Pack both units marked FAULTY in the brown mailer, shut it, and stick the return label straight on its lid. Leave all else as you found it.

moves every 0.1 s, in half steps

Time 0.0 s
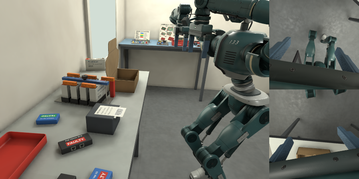C522 R567551542499600499521500402110e573509617 L569543465500600500478499598110e620502411

hold
B504501495
B515503483
B530505467
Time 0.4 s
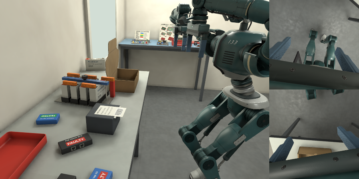C522 R565550544499600499518500402110e573509617 L564543466499600500482499598110e616502411

B544507452
B553508441
B557509436
B558509435
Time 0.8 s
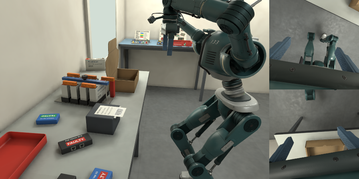C522 R547550551499600500500500400110e569509622 L533543475500600501499499600110e578502412

B554508440
B546507449
B533505462
B518503479
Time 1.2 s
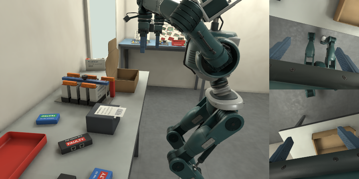C522 R534551560500600500487499401110e566509628 L509543486500600500513500599110e542502418

hold
hold
hold
hold
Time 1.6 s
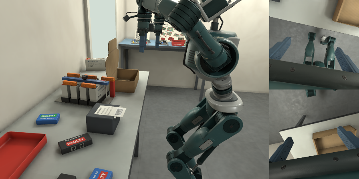C522 R535550560499600500486500401110e566509628 L510543487500600501513500599110e540502419

hold
hold
hold
R485496516500514500500 L495508477499492501476
R468492533500530500500 L486518450497484503500
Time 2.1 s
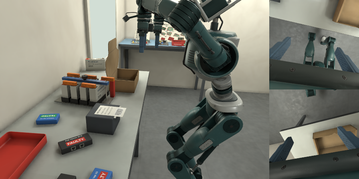C522 R533550561499600500482500402110e566509628 L509544485499600500511500599110e540503418

R444488552500546500500 L478530417497474506500
R422488566501560499500 L473538394495466507500e537540431
R408492571501570499500 L471542380495462507500e544544430
R403498568501572499500 L469542379495462507500e544548435
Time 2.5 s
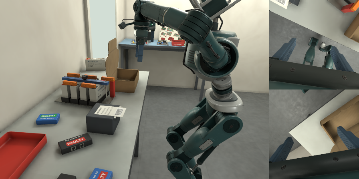C522 R518548574500600500444500417110e566511630 L504551464495600497488503599086e547511404

R397502563501574501500 L469544379494462508500e542552442
R390506558501574501500 L469544376493460507500e542552451
R389508545501574501500 L469542376493460507500e540550458
R387508534501574501500 L469542376494460508500e537552463
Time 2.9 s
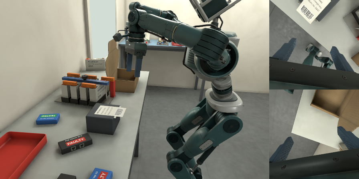C522 R496549587501600499409501459110e559511624 L497560437492599491460505591086e556522393

R386506518503572503500 L469544376494460508500e537544469
R391506506501568501500 L468544374494460508500
R415504497501552501500 L468542377493462510500
R442502494501536501500 L469544376491462508500
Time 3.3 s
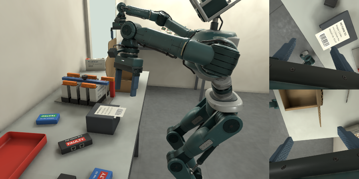C522 R474550589501600500400501506110e545512608 L491570410490598484434505575086e563532387

R470500495501518504500 L471542377493462507500
L469540379494460508500
L469540379493460510500
R499500499500500500500 L469542376493460510500
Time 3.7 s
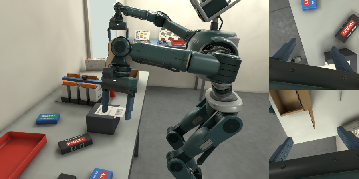C522 R471550588500600500401500514110e542513604 L485579384490597477415504553086e564536386

R499500499 L469542379494462508500
L470538388494464508500
L475528411494472508500
L481518438495482507500
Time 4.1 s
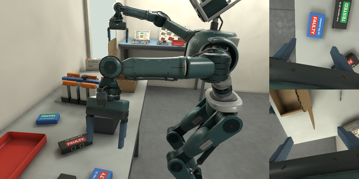C522 R470550588500600500401500514110e542513604 L479588360492595471404501528086e558536389

L490506471498492504500
L495500494
hold
hold
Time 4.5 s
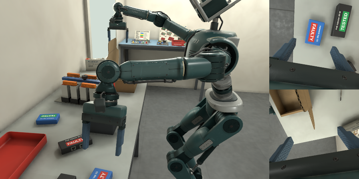C522 R470550588500600500401500514110e542513604 L478589356492595470403500525086e556536390

hold
hold
L496518490500498500494
L494538481
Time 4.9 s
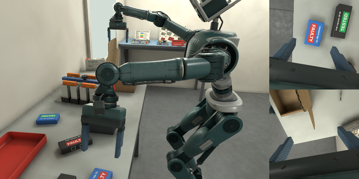C522 R471550588500600500401500514110e542513604 L478591355492595470403500524086e555536390

L493558474
L491566473
L493566474
L494558479
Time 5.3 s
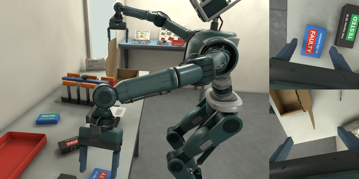C522 R470550588500600500401500514110e542513604 L476605350492595470403500524080e550540392

L496544484
L498532489
L497518494
hold
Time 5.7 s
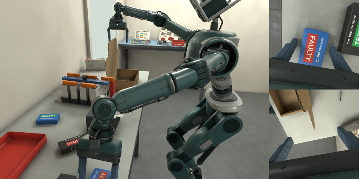C522 R470550588500600500401500514110e542513604 L475611347492595470403500524080e547543394

hold
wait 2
L500500500500500500469
hold
hold
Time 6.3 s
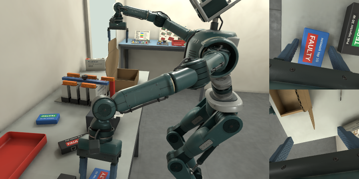C522 R470550588500600500401500514110e542513604 L475611348492595470403499524069e547543394

hold
hold
hold
hold
L500500500500500500491
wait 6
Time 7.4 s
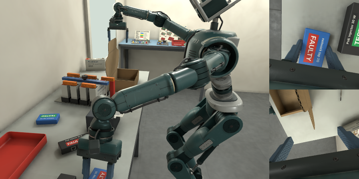C522 R470550588500600500401500514110e542513604 L475611348492595470403500524055e547543394

L502476509
L504450519
L507424531503508503500
L511414547507518507500
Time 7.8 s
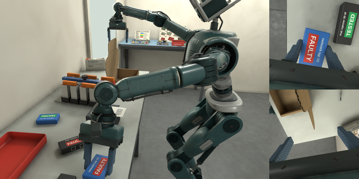C522 R470550588500600500401500514110e542513604 L476599353489595472404498528055e552540391

L521418573508528512500
L529432599508534512500
L531446616508536509500
L532456626507534507500
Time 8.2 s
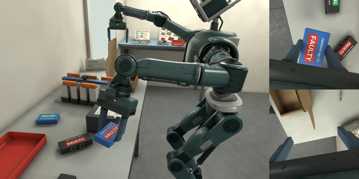C522 R471550588500600500401500514110e542513604 L482585374476595481414488550055e569542384

R500500500 L532468629505532506500
L532474631504532504500
L529480631503528503500
L526486631501526501500
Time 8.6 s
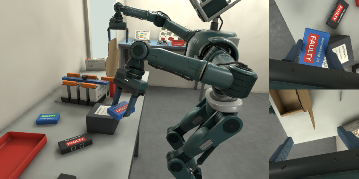C522 R471550588500600500401500514110e542513604 L489580402469594488428484567055e575545383

L524488635500528500500
L522490635500528500500
L519494638500526500500e457464515
L516496635500524500500e445454521
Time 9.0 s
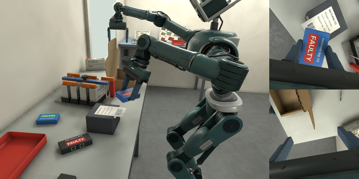C522 R471550588500600500401500514110e542513604 L493578430466594493442485580055e569540384

L515496636499524499500e434446529
L513500635499524499500e425446540
L509502636499524499500e417444552
L506502636497524500500e411442569
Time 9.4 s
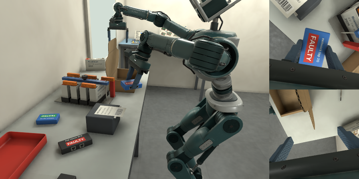C522 R471550588500600500401500514110e542513604 L496578459466594497457487589055e553528393

L503504636497524500500e410446583
L500506636497524500500e413454594
L498506636497524497500e417462604
L496506637497524497500e423468614
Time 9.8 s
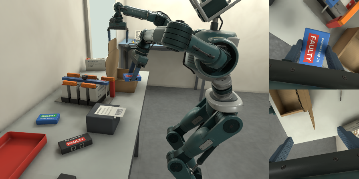C522 R470550588500600500401500514110e542513604 L496579488466594500473490596055e534518413

L493508634496522498500e435478618
L490510637496522498500e441488625
L488510637496522498500e451500627
L485510637497524500500e464506626
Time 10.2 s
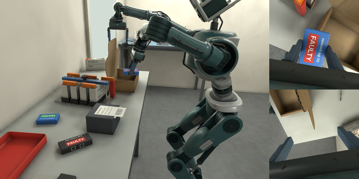C522 R470550588500600500401500514110e542513604 L494581516468595502489495599055e522515439

L483512635497522500500e474512628
L481512635496522498500e484518630
L477512631494522500500
L477512622494520500500
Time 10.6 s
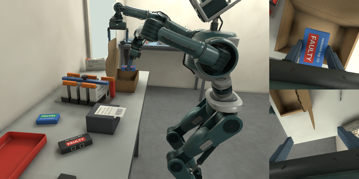C522 R470550588500600500401500514110e542513604 L489583544468595502505499600055e518518466

L481508597497516500500
L488506566500512500500
L492504532500506500500
hold
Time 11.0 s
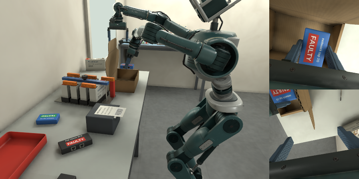C522 R470550588500600500401500514110e542513604 L487585556469595503512500599055e519523481

hold
hold
hold
L494524503
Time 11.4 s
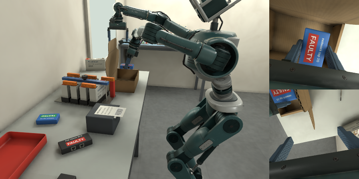C522 R471550588500600500401500514110e542513604 L487585556469595504512500599055e519523481

L491550502
L491572502
L496578501
L499574501
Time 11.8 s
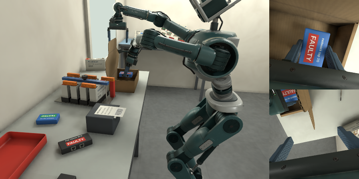C522 R470550588500600500401500514110e542513604 L485601557469595503512500599055e518530483

L500560500
L500544500
L500532500
L500516500
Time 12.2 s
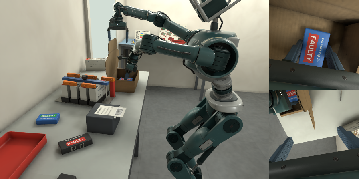C522 R470550588500600500401500514110e542513604 L485610557469595503512500599055e517536484

hold
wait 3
L500500500500500500515
hold
hold
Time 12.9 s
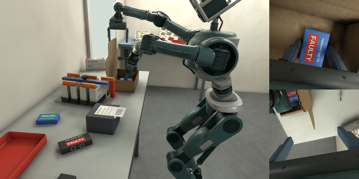C522 R471550588500600500401500514110e542513604 L485610557469595504512500599068e517537484

hold
hold
hold
L500476500
L501450499
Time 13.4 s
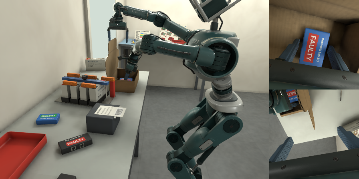C522 R470550588500600500401500514110e542513604 L485608557469595503512500599070e517536484

L503420500
L504400496500498500500
L502390482503490500500
L496396460507478502500
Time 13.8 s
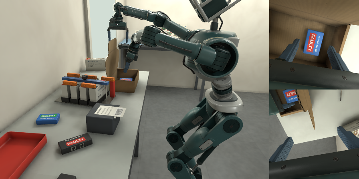C522 R471550588500600500401500514110e542513604 L486588555469595504509499600070e518525480

L490406430508470503500e505436432
L487416403508468503500
L483432385506470503500
L484450376504472502500
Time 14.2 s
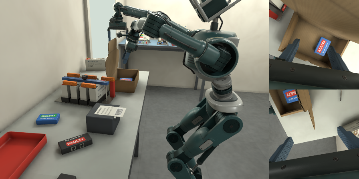C522 R471550588500600500401500514110e542513604 L483570536465594502487493599070e520513462

L481466370503476500500
L480476366503478500500
L478486365501480499500
L478492365501482499500e531504395
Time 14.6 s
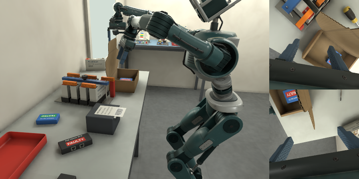C522 R471550588500600500401500514110e542513604 L479564508465594499471490595070e524512438

L480500366500486500500
L480504366499486499500
L478510365499486499500
L477512366499488499500
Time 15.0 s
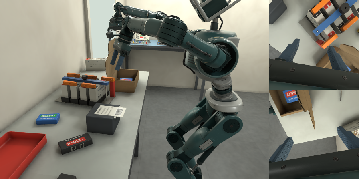C522 R471550588500600500401500514110e542513604 L474565478466594495460490591070e532516417

L477516369499490499500e544526432
L475522367497488497500
L474526369497490497500
L472530370497490497500
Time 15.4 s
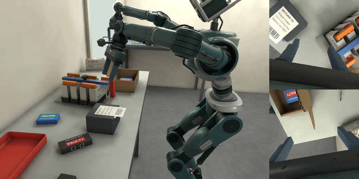C522 R471550588500600500401500514110e542513604 L469569450468594492453492588070e541523403

L471532372496492498500
L471536374496492498500e527522473
L469540376497492497500
L468544374494492497500
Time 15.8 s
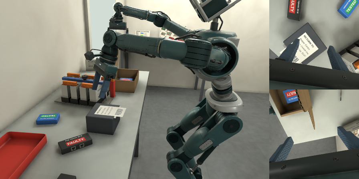C522 R471550588500600500401500514110e542513604 L463577422470595488448494585070e547529396

L468550380493494495500
L466550390494496497500
L472540414496496498500
L480528443496498498500
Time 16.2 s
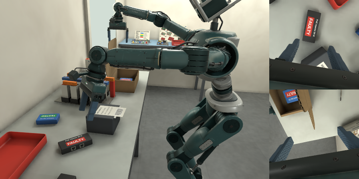C522 R470550588500600500401500514110e542513604 L456587399474595484445499583070e545533397

L488514473
hold
hold
hold
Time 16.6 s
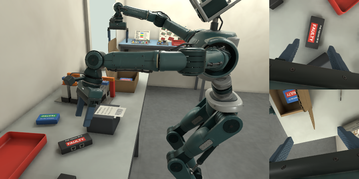C522 R471550588500600500401500514110e542513604 L455589395474595483445500583070e544534397

hold
hold
L493518495
L485538490
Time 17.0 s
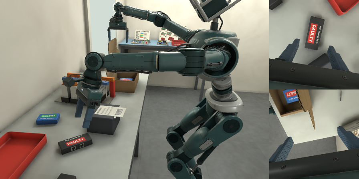C522 R471550588500600500401500514110e542513604 L454591395474595483445500583070e543534398

L478558485
L475564485
L479564486
L485556490
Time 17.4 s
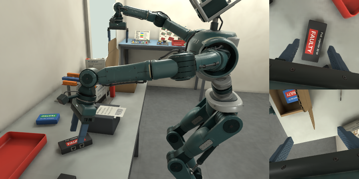C522 R470550588500600500401500514110e542513604 L449605392474595483445500583070e538539401

L488544492
L490532495
L494518497
hold
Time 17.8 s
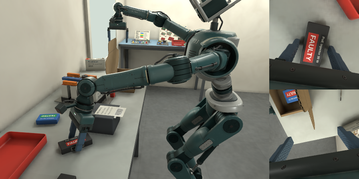C522 R470550588500600500401500514110e542513604 L447611391474595483445500583070e535543404

hold
hold
hold
L500500500500500500471
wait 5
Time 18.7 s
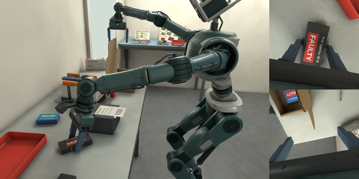C522 R471550588500600500401500514110e542513604 L447610391474595483445500583059e535543403

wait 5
L500500500500500500490
hold
hold
hold
hold
L507476505e507482493
